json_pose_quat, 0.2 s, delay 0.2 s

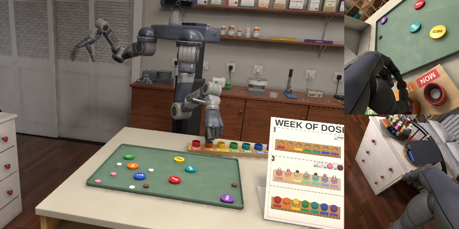R 420 -370 1101, 0 0 -100, 97 -26 0, 96, tips 15 -12 123, 21 106 124, 4 106 125, -13 107 122, -28 104 102. L 194 533 854, 0 0 -100, -55 -84 0, 7, tips 18 -31 106, 18 -61 107, 7 -44 68, -10 -42 60, -21 -40 54. Base. Camera 1013 1368 1290, -57 -77 -27, -81 58 7
{"right": {"position": [0.420, -0.370, 1.101], "rotation": [0.000, -0.793, -0.609, 0.000], "gripper": 0.096, "thumb": [0.015, -0.012, 0.123], "index": [0.021, 0.106, 0.124], "middle": [0.004, 0.106, 0.125], "ring": [-0.013, 0.107, 0.122], "little": [-0.028, 0.104, 0.102]}, "left": {"position": [0.194, 0.533, 0.854], "rotation": [0.002, -0.958, 0.287, -0.001], "gripper": 0.007, "thumb": [0.018, -0.031, 0.106], "index": [0.018, -0.061, 0.107], "middle": [0.007, -0.044, 0.068], "ring": [-0.010, -0.042, 0.060], "little": [-0.021, -0.040, 0.054]}, "base": [0.000, 0.000, 0.000]}

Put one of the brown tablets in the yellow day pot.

{"left": {"position": [0.120, 0.544, 0.843], "rotation": [0.002, -0.963, 0.269, 0.001], "gripper": 0.004, "thumb": [0.018, -0.032, 0.105], "index": [0.018, -0.058, 0.106], "little": [-0.021, -0.041, 0.055]}}
